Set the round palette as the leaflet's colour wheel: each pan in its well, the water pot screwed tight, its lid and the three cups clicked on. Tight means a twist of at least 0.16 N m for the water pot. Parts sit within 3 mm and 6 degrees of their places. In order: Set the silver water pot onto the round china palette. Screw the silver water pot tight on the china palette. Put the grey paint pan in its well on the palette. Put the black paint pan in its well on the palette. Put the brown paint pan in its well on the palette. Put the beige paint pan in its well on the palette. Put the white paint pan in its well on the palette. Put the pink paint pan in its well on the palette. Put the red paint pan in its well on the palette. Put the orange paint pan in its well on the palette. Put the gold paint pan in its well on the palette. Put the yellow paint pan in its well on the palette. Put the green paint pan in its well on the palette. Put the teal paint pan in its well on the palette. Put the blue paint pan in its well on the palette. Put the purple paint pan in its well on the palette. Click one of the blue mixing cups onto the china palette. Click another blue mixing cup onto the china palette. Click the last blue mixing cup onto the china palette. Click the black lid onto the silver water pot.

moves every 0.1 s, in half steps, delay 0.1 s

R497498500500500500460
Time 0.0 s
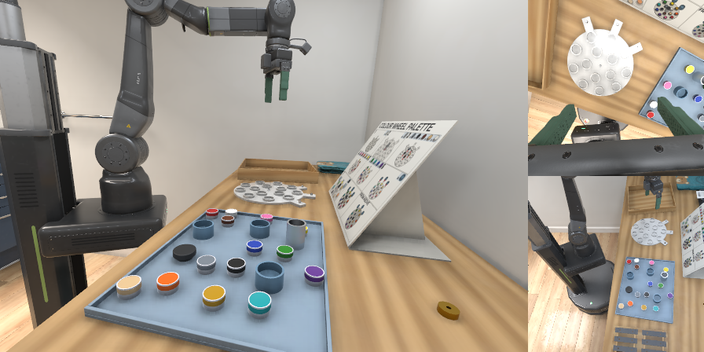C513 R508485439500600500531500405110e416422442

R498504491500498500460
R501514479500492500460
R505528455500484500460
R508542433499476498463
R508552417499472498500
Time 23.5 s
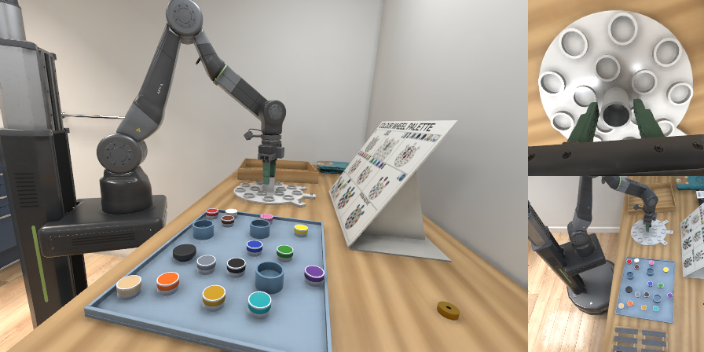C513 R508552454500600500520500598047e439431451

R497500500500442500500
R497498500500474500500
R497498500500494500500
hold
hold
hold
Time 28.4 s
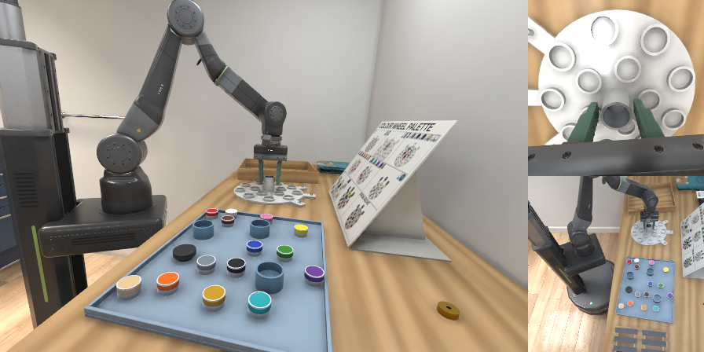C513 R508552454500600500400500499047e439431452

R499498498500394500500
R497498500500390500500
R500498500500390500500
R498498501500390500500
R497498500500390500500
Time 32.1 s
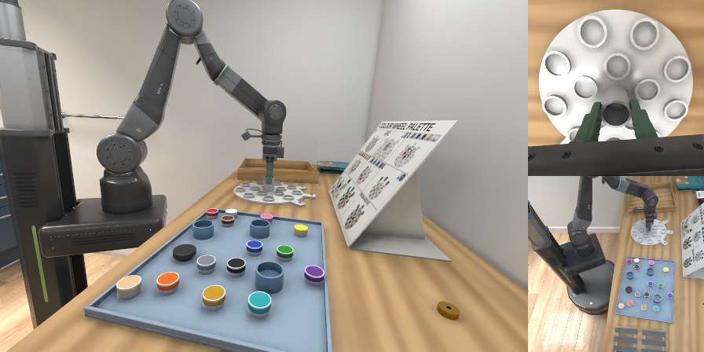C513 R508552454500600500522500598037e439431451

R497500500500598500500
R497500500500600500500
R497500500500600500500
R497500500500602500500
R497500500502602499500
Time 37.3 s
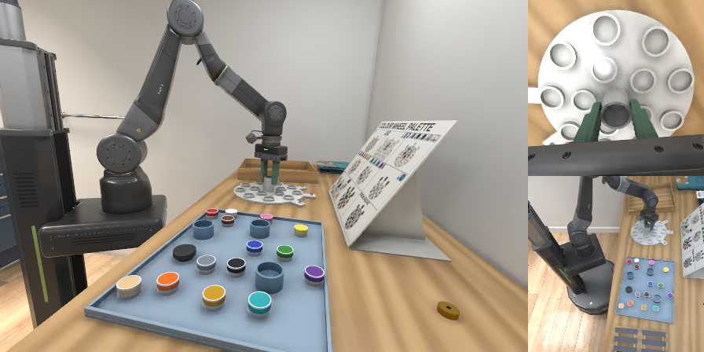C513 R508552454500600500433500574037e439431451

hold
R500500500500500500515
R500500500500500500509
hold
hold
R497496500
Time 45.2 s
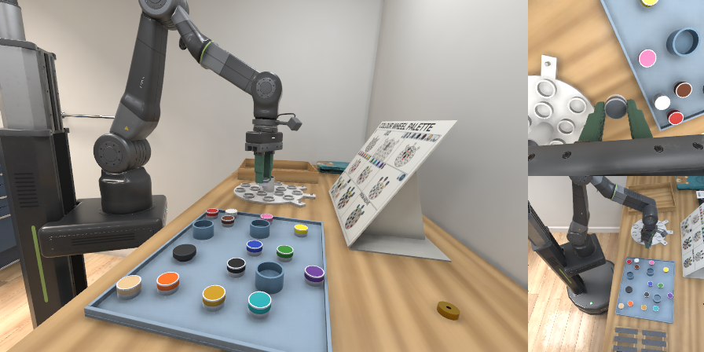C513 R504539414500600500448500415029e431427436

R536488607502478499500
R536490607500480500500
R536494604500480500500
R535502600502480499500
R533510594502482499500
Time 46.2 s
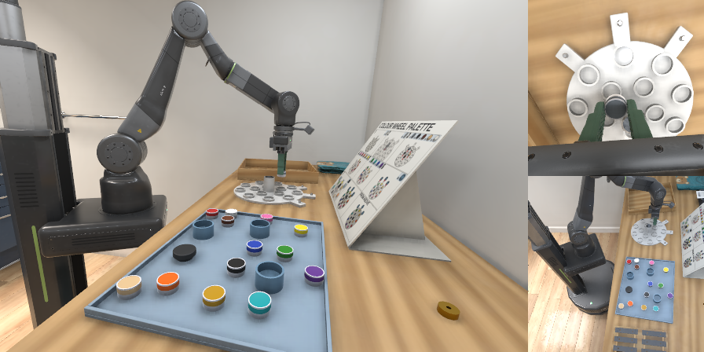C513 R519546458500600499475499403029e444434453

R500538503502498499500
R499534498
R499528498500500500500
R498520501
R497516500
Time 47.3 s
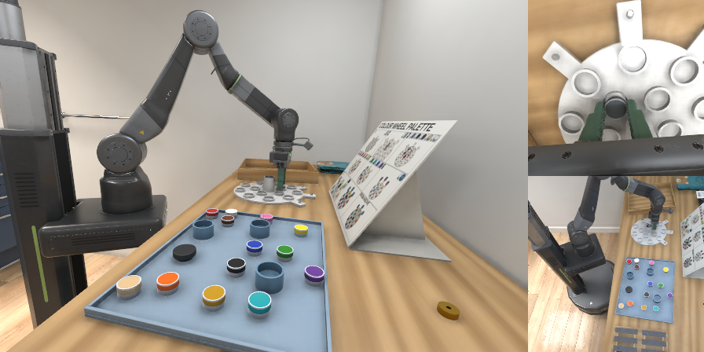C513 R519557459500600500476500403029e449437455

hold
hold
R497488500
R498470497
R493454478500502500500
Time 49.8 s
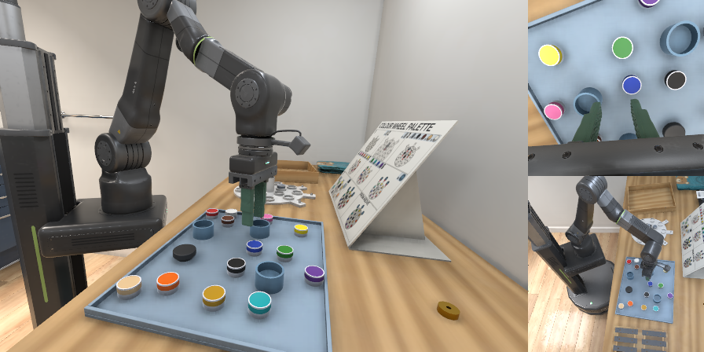C513 R495548356500600500456500410039e442437407

R476516412499506498500
R482520435
R490524465498502501500
R497518487
R498508497
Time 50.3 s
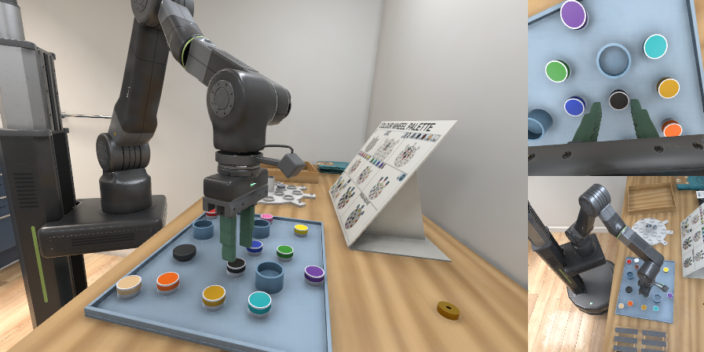C513 R491554338500600500453500412039e444442397

hold
hold
hold
R500508503
R498518501
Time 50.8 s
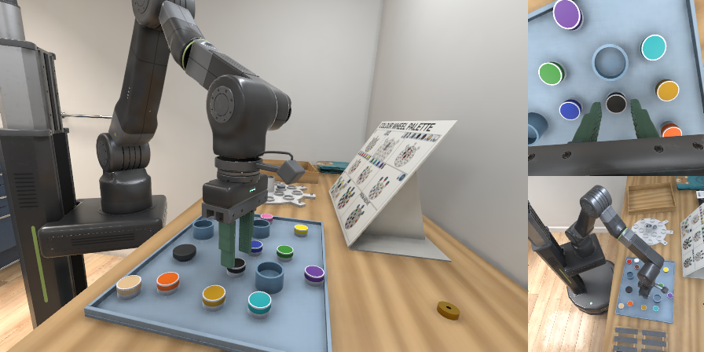C513 R491555338500600500453500412039e444442397

R498520501
R498514501
R498506501
R498502501
hold
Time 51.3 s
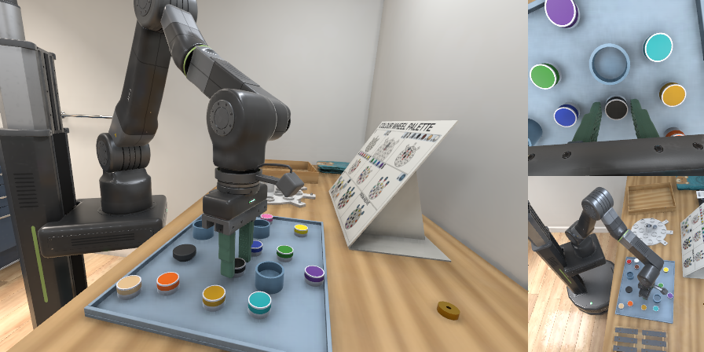C513 R491558338500600500453500412039e446443396

hold
R498498501500502500461
hold
hold
hold
hold
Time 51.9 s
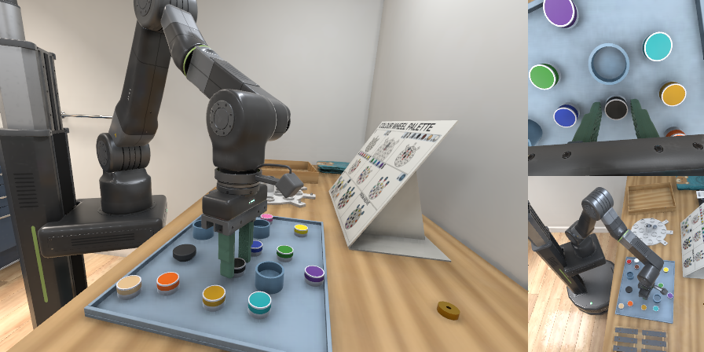C513 R491558338500600500452500412029e446443396

hold
R498494501
R498478501
R498462501
R498458501
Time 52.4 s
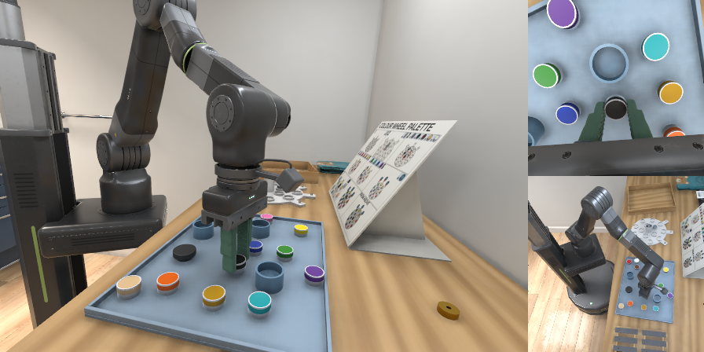C513 R491554338500600500452500412029e444442397

R498466501
R498480501
hold
hold
R501488517
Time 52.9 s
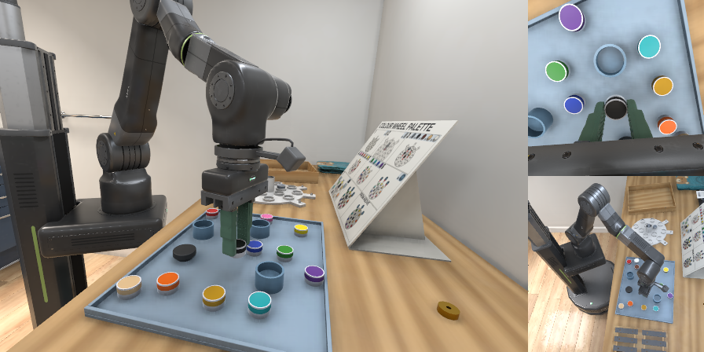C513 R491550338500600500452500412029e442440399

R503478539
R507476571499504498500
R510480597500506500500
R513484613500506500500
R514488614502506499500
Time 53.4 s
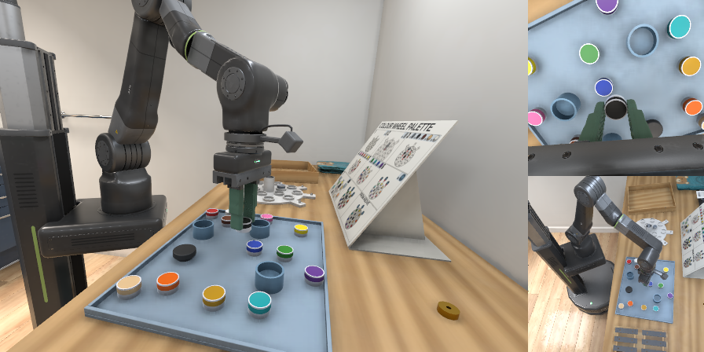C513 R493545358500600499449499414029e438434411

R514488614502506499500
R513488613503508500500
R514488614501508502500
R514488614500506500500
R514488614502506499500
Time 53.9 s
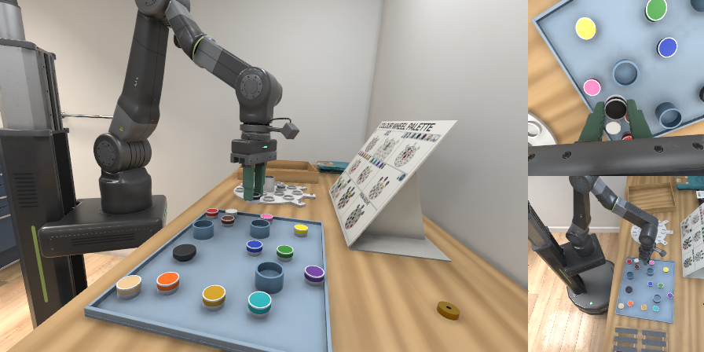C513 R497542388500600499444499417029e433428426

R513488613502506499500
R515486613502506499500
R514488614502506499500
R514488614503508500500
R515488613501508502500
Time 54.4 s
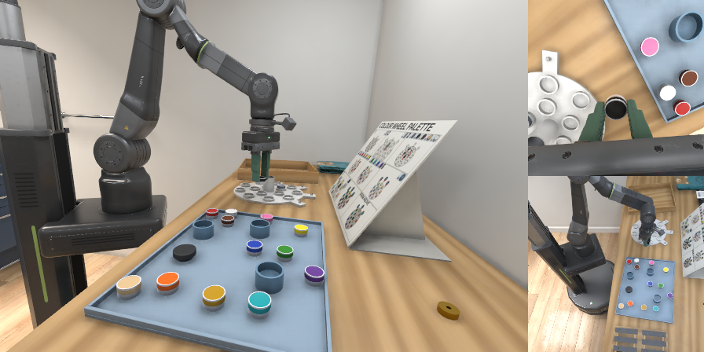C513 R500539418500600500438500421029e428426437

R515488613500506500500
R515490613502506499500
R514494611502506499500
R514500608502506499500
R514508601503506500500
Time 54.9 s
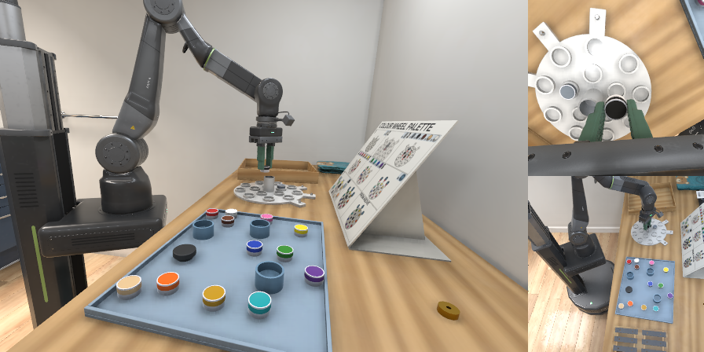C513 R504538448500600499434499425029e428426447

R512518593503506500500
R511532575
R508540558502502499500
R503544533
R501542514500502500500
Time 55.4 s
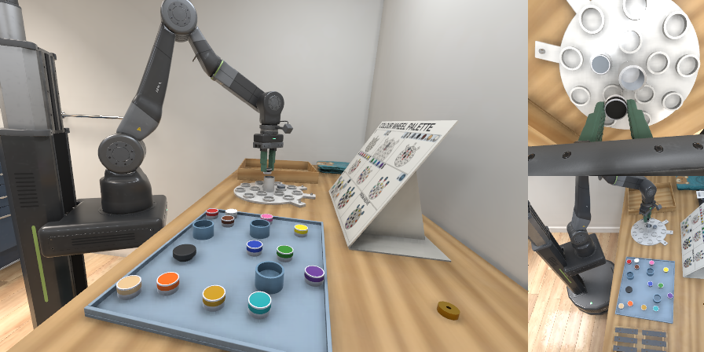C513 R506546466500600500431500427029e435430455

R501538504
R498536501
R497528500
R499522498
R499516498
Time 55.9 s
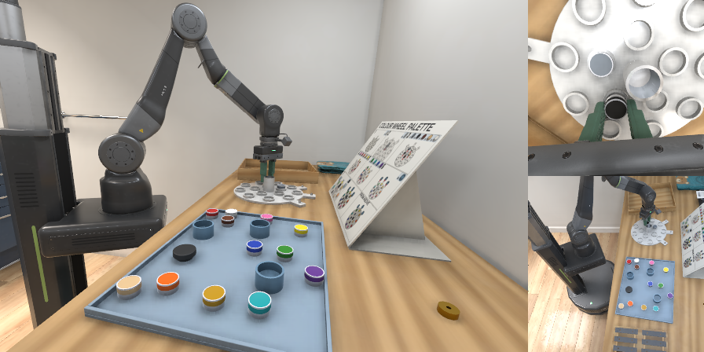C513 R506555466500600500431500428029e440432457

R499514498
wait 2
R497500500
hold
R497500500500500500514
R497500500500500500510
hold
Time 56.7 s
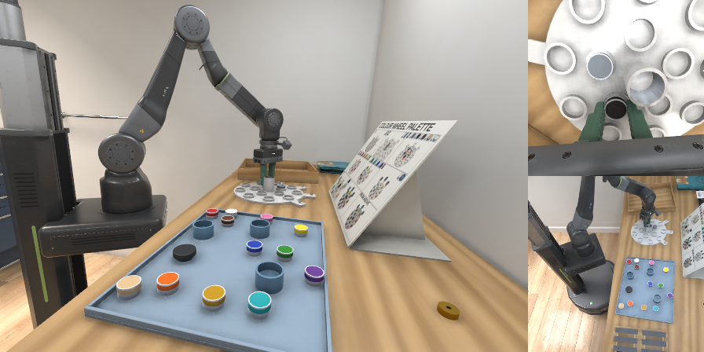C513 R506557466500600500431500428029e441433458

hold
hold
hold
R500494500
R500478500
R498460497
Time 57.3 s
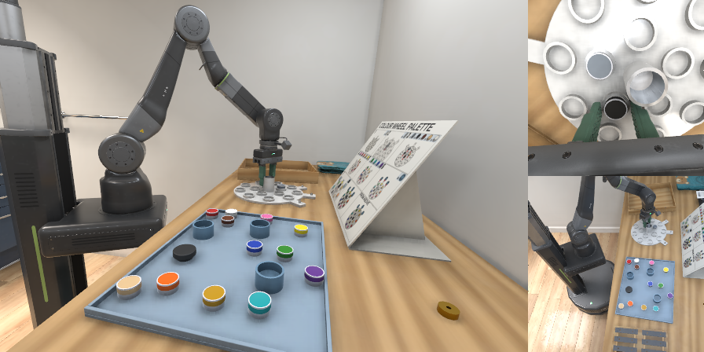C513 R506557466500600500431500428039e440433457

R491438479
R485424456500502500500
R477438426
R471466406500504500500
R465490395500504500500
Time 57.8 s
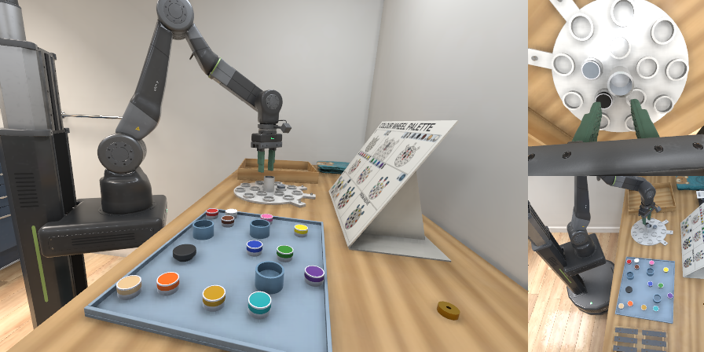C513 R503542455500600500430500428039e429426448

R465500395500504500500
R464508393498504501500
R465512395498504501500
R465514395
R465514395499504498500
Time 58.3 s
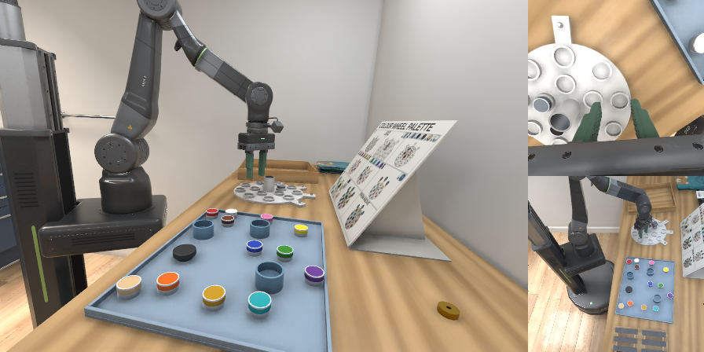C513 R495543427500600501428500431039e425425439

R464516393
R467516394497504500500
R467516394498504501500
R466518396498504501500
R468524405
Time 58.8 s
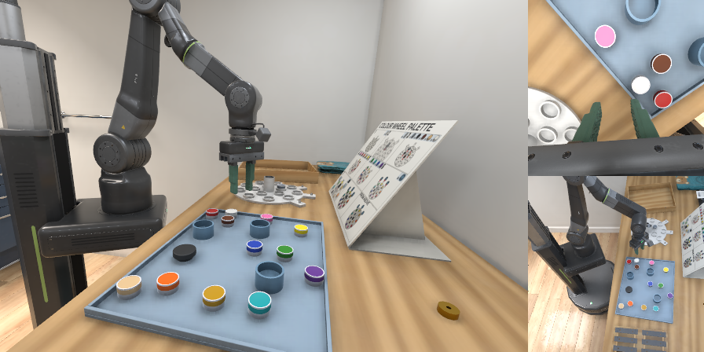C513 R486547398500600501425501434039e426426429

R474528419497502500500
R483530447
R492526473
R497516492
hold
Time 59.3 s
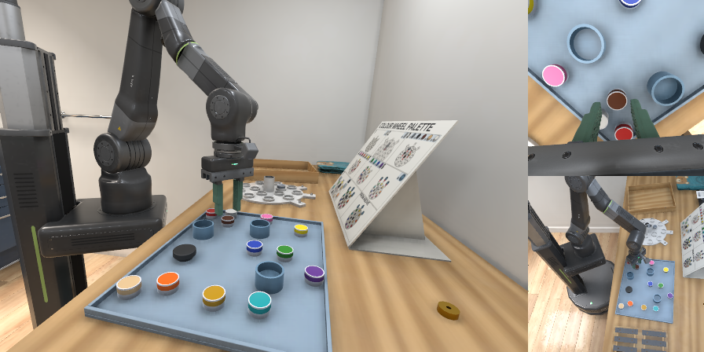C513 R481554383500600500424500435039e431428422

hold
hold
R500508503
R500518503500502500500
R500520500
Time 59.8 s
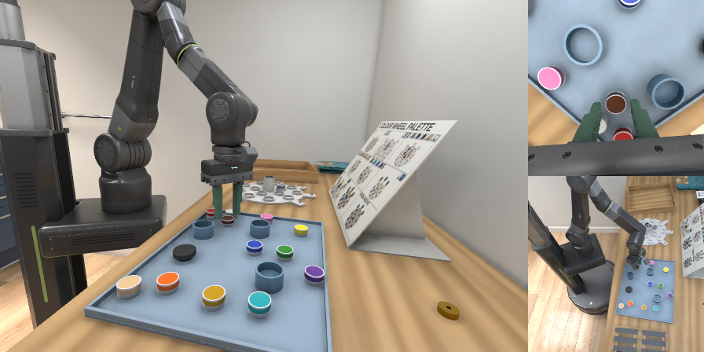C513 R482556383500600500424500435039e433429422

R500516500
R498508501
hold
hold
R498498501500500500461
hold
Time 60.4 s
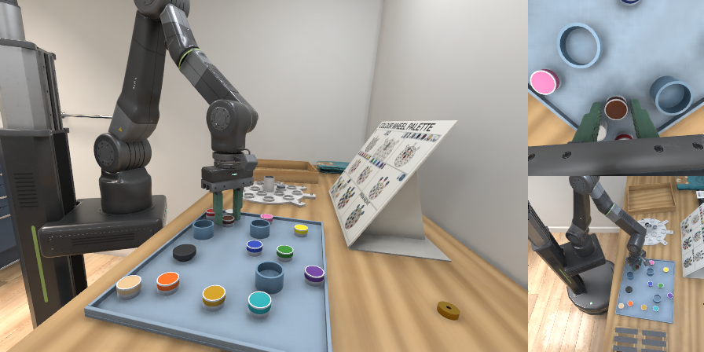C513 R482558383500600500424500435039e434430421

hold
hold
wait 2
R500496503
R500480503
R498462501
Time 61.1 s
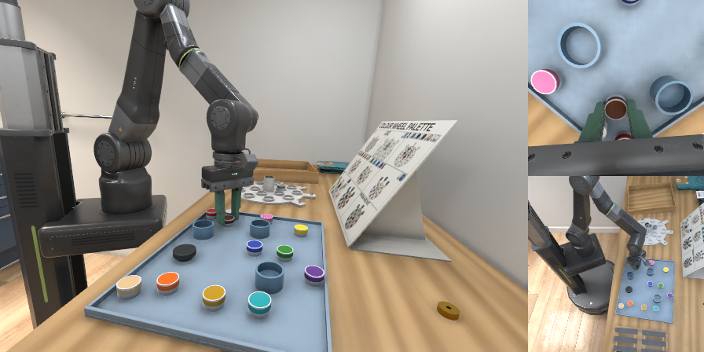C513 R482557383500600500424500435029e433429422

R497458500
R498466501
R501480502
R498492501
R498498501
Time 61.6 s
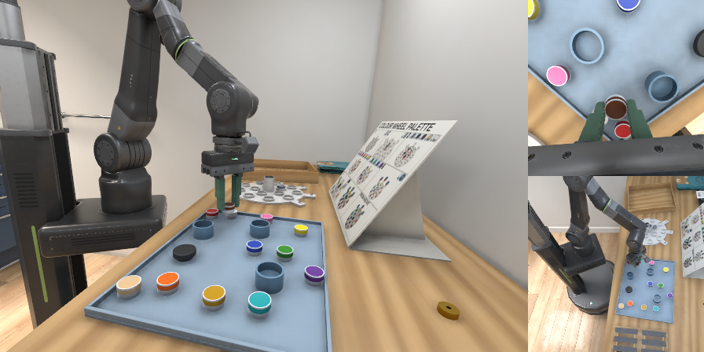C513 R482550383500600500424500435029e428427423

hold
R500498503
R501490514
R503482533
R510482564500498500500
R517486589
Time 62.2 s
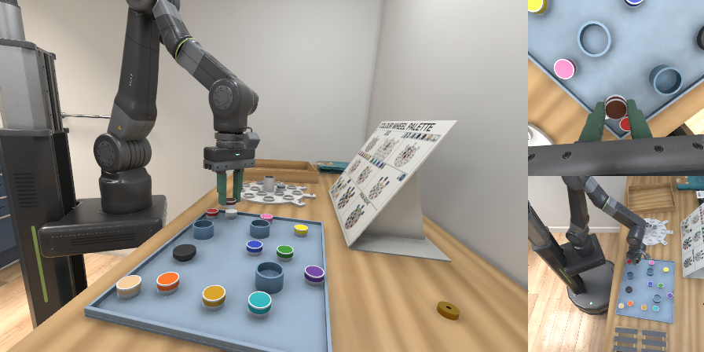C513 R483547390500600500424500435029e426426427

R521490603
R519494608502498499500
R520496606
R520494606
R520494606
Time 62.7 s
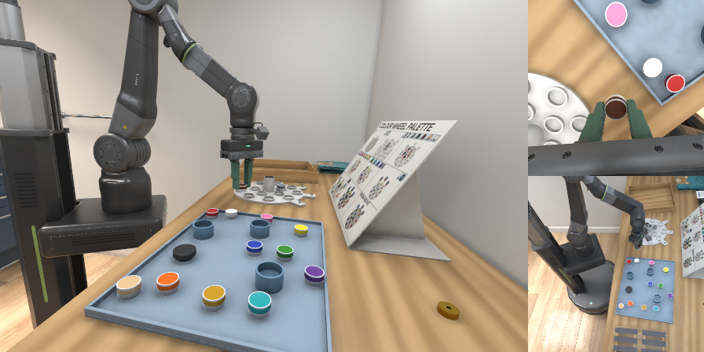C513 R488545418500600500425500434029e423424437

R520496606500498500500
R520496606
R520496606503498500500
R521496601
R519500592
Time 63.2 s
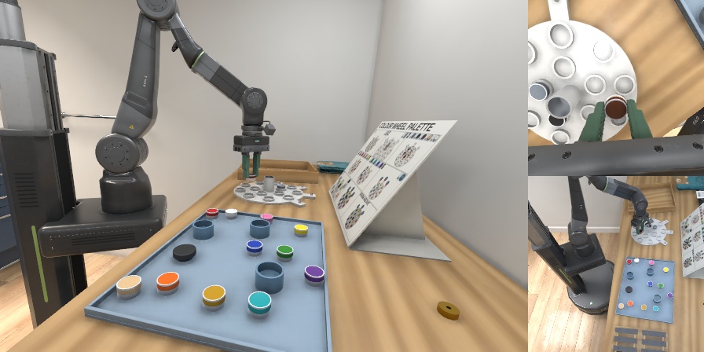C513 R494544448500600500426500433029e424425446

R513506568
R508514545502498499500
R505524522
R501530507500500500500
R500534500
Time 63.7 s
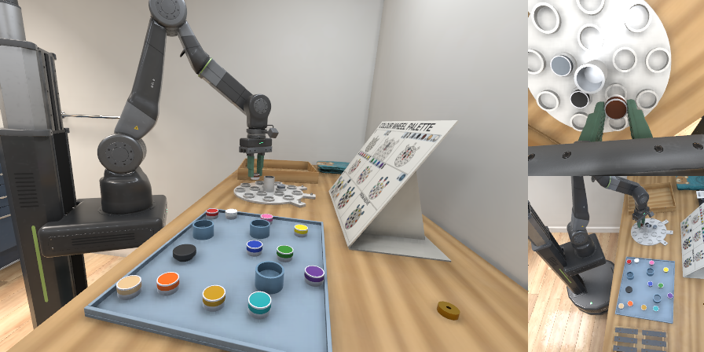C513 R495549457500600500426500432029e429427451

R499532498
R499526498
R499520498
R497516500
R497512500
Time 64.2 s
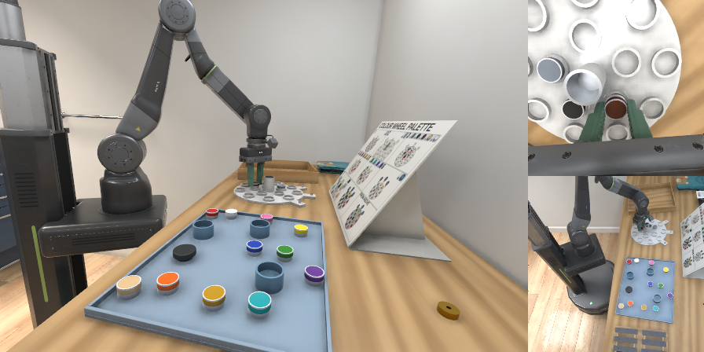C513 R495556456500600500426500433029e434429452

R500506500
R500502500
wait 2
R497500500500500500514
R497500500500500500510
hold
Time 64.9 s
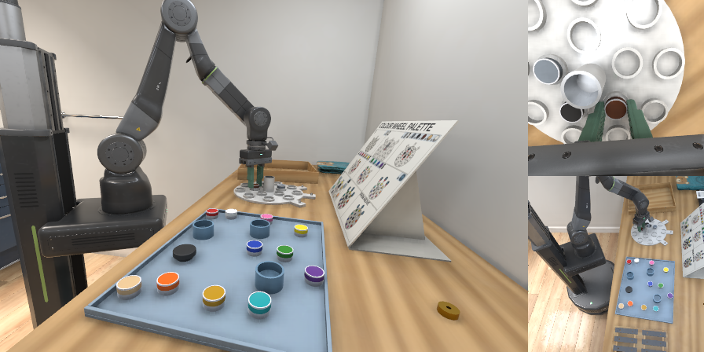C513 R495557456500600500426500433029e434429453

hold
R500488500
R499470498
R495446484
R486428460
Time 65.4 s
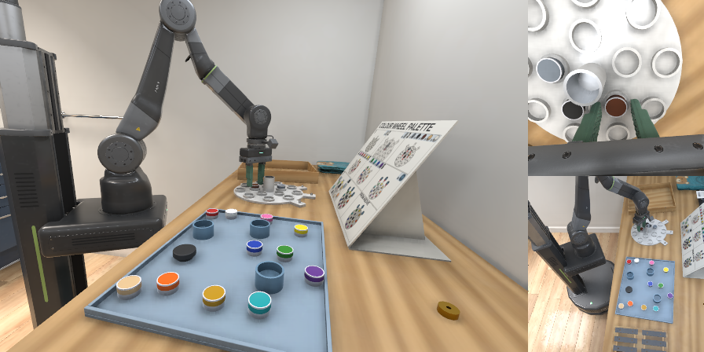C513 R495551455500600500426500432039e430427451

R478430433
R470450411500498500500
R468472398
R465488395
R464498393
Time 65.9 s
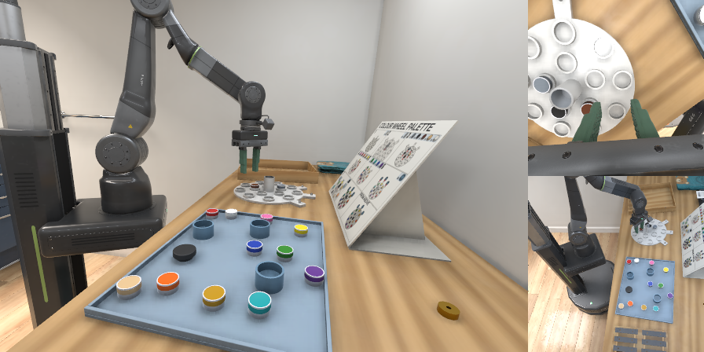C513 R489540435500600501427501432039e417423441

R464504390497498500500
R464510390
R466512392498498501500
R466512392
R466512392
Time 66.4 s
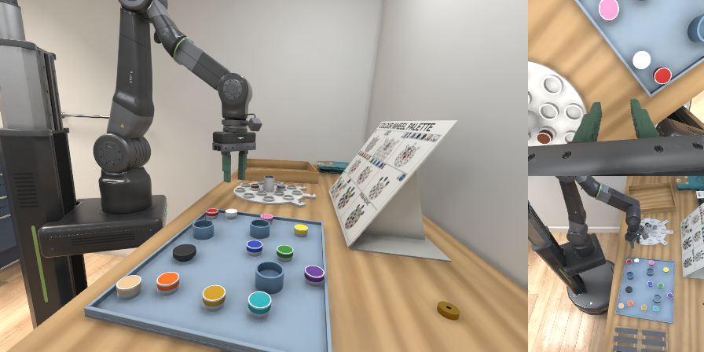C513 R480541406500600501428501431039e416422433

R464510393497498500500
R466510392
R464510390
R464512390498498501500
R464512393
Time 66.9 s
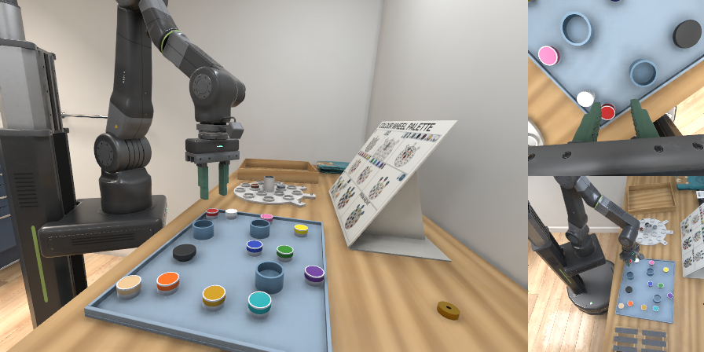C513 R472544377501600501428501430039e420425423

R464512393
R466510392
R466510392498498501500
R466512392
R464512393
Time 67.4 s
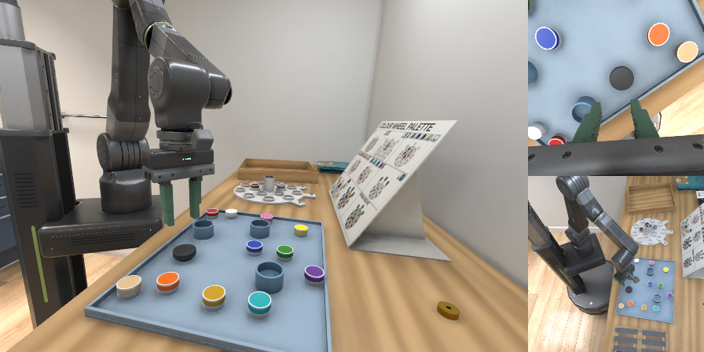C513 R463547349500600501430501429039e425430407

R468514398
R470520407497498500500
R477526429
R487528462
R494520487
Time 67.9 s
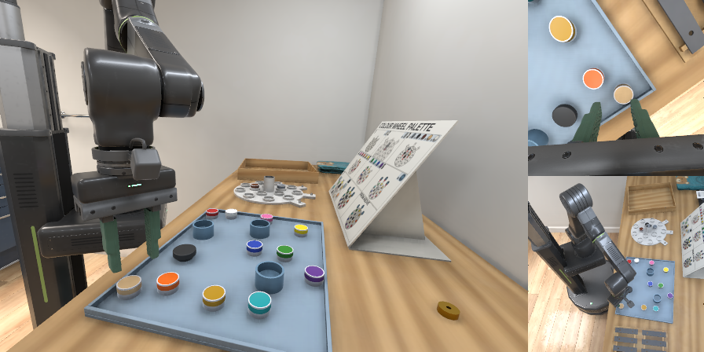C513 R456552325500600500430501428039e427437392

R499508498
hold
hold
hold
R501508502
R501518502
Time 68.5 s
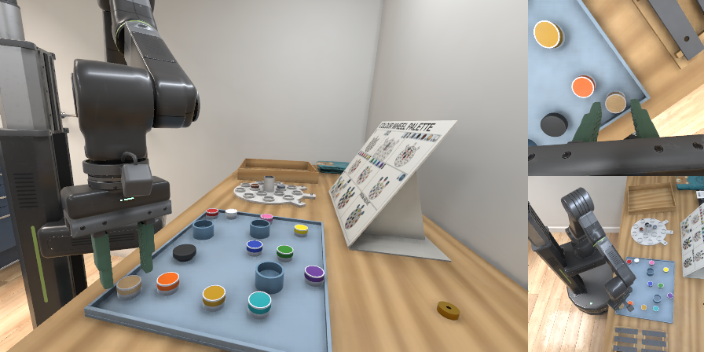C513 R455554324500600500430500428039e428437391

R500520503
R498516501
hold
hold
R500498503
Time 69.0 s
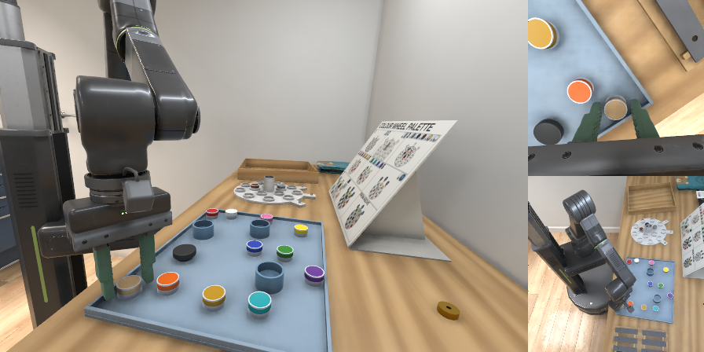C513 R455558324500600500430500428039e429439389

hold
R500500503500500500461
hold
hold
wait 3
R500496500
